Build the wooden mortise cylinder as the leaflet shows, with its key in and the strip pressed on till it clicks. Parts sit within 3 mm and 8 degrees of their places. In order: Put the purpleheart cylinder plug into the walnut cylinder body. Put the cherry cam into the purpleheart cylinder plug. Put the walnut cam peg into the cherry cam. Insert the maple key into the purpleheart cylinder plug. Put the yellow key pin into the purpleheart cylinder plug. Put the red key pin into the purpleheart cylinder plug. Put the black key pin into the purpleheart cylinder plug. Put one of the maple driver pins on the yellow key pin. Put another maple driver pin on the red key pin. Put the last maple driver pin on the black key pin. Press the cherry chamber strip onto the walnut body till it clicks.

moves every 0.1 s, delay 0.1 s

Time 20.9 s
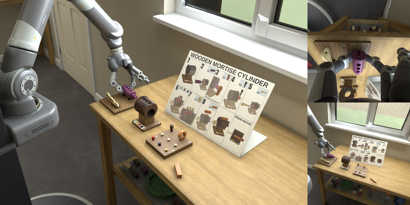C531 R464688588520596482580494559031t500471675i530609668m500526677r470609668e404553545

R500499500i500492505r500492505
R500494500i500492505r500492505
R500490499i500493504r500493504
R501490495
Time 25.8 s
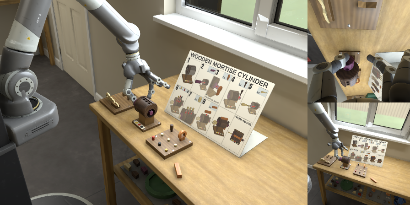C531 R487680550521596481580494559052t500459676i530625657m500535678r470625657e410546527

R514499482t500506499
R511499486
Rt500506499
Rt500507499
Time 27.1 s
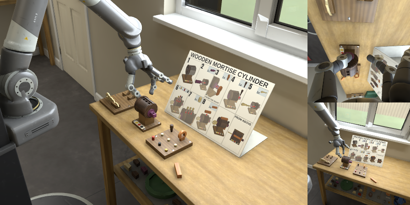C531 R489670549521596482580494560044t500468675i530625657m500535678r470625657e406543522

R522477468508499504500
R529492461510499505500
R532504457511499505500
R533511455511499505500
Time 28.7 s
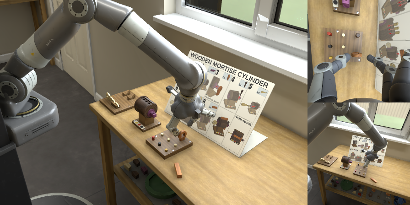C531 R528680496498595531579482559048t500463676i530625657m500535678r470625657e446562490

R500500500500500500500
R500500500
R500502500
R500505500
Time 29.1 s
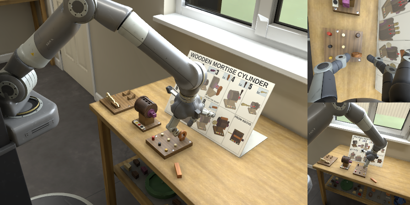C531 R528680496499595531579482559048t500463676i530625657m500535678r470625657e446562490

R500511500501500499500
R500516499
R500516499
R500512501
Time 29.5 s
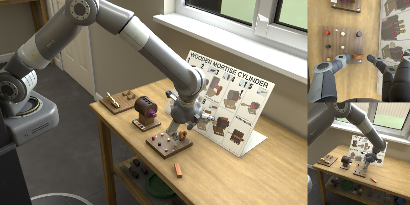C531 R528685496499595532579481559048t500463676i530625657m500535678r470625657e448564489

R500507501t500505500m500493501
Rm500490501
Rt500505500m500496500
Rt500505500m500495500
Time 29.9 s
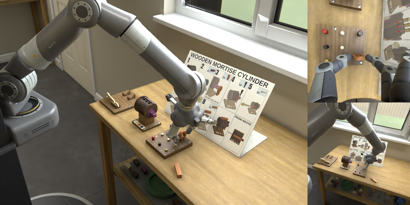C531 R528688496499595532579481559037t500467676i530625657m500527678r470625657e449565489

Rt500505500
Rt500501500m500498500
Rt500503499i500499501m500493498r500499501
Rt500506498i500495504m500488496r500495504
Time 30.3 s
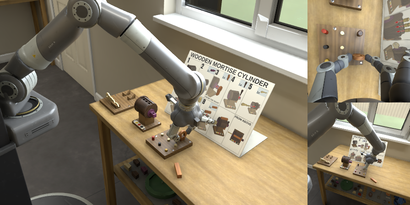C531 R528688496499595532579481559035t500469676i530624657m500527679r470624657e449565489

Rt500509497i500491508m500486495r500491508
R500498500
R500494500t500510497i500492506m500487496r500492506
R500490500i500492506r500492506
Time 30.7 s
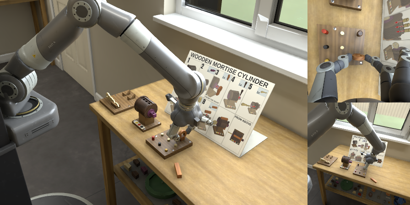C531 R528687496499595532579481559032t500470676i530615665m500526678r470615665e449565489

R500487500t500509498i500492506r500492506
R498487501i500492505m500486496r500492505
R494490504i500497502r500497502
R486488509
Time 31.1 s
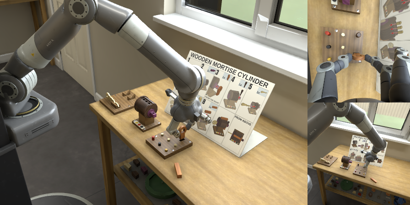C531 R527682497500595532579480559032t500470676i530606671m500526678r470606671e446562490

R478482515i500498501r500498501
R470482520
R465488524
R466499524i500497501r500497501
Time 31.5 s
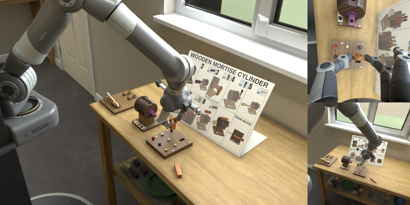C531 R515675505500595532578480559032t500470676i530604672m500526678r470604672e435552493

R469511521
R476514517i500496502r500496502
R485509513i500495502r500495502
R492503508
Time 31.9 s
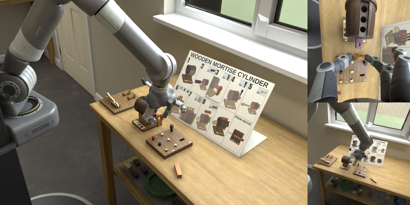C531 R504680513500595532578480559032t500470676i530600674m500526678r470600674e430549496

Ri500496502r500496502
hold
R500500500
hold
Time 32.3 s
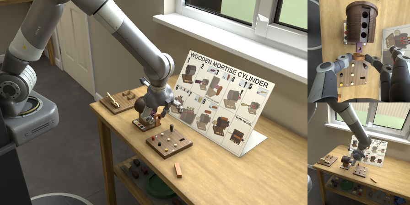C531 R503680514499595532579481559032t500470676i530596676m500526678r470596676e430549496

R499500501
R498500503501500500500
R496500505502500500500
R495499506
R496499506
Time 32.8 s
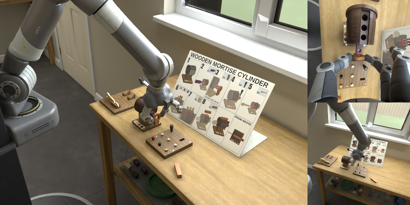C531 R502680515499594533579480558032t500470676i530596676m500526678r470596676e429549496

R496500506
hold
R499500501
hold
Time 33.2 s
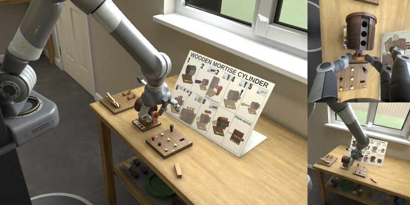C531 R501680517499594534579480558032t500470676i530596676m500526678r470596676e428548496

hold
R498500503
R496500505
R495500507
R495500506t500507498i500499500m500490497r500499500
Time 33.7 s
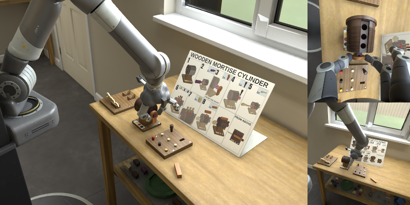C531 R499680519499594534578479558032t500470676i530596676m500526678r470596676e427547497

Rt500502499m500496499
R500500500t500499500i500501500m500501500r500501500
Rt500498500i500501500m500502500r500501500
R502500498t500497500m500503500
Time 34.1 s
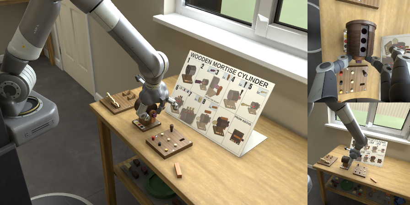C531 R499680520499594534579480558035t500469676i530596676m500527678r470596676e427547497

R503500496t500496500m500504500
R504500493t500504500i500529481m500495500r500529481
R505500493m500495500
R505499494
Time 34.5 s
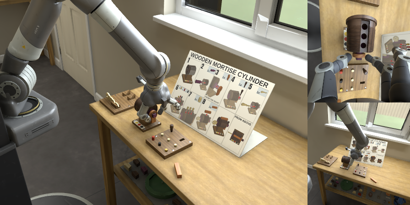C531 R500680517499594534579480558033t500469676i530617664m500526678r470617664e428548496

Rt500505500m500495500
R500500500t500505500
R497501503t500502499m500496499
R496500505t500506498i500496504m500491497r500496504
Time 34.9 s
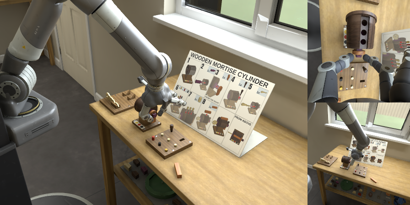C531 R501680517499594534579480558025t500474676i530624657m500522678r470624657e428548496

R497500505t500501500i500499500m500498500r500500499
R497500504t500504499i500497502m500495498r500497502
Rt500506498i500494505m500492497r500494505
R499499501t500505499i500492506m500495498r500492506
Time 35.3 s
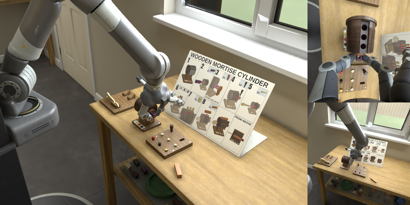C531 R500680518499594534578480558017t500477675i530621659m500517676r470622659e428548497

Rt500501500i500492506m500499500r500492506
Rt500499501i500492506m500500501r500492506
R500499500i500495503r500496503
R502496497t500501500i500501499m500499500r500501499
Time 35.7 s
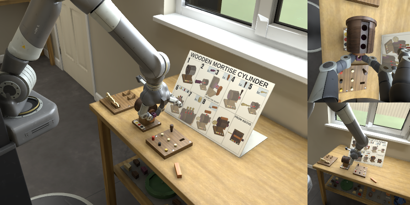C531 R500680518499594534578480559015t500478675i530612667m500517677r470612666e427548497

R505492494500501500500t500500499i500505497m500500499r500504497
R508485493499505501500t500498499m500502499
R509480494498509501500
R510485495497511501500t500498500i500501499m500504500r500502498
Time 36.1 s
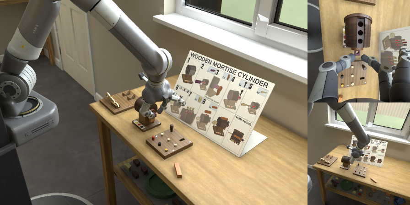C531 R502675516500594533582481555017t500477674i530616664m500517676r470615665e426547497

R511493495496513502500t500498501i500504496m500504501r500505496
R513500496495516503500i500506495m500504501r500507495
R513504496495517503500t500498501i500507494m500503501r500506495
R513506496495517502500m500503501r500504497
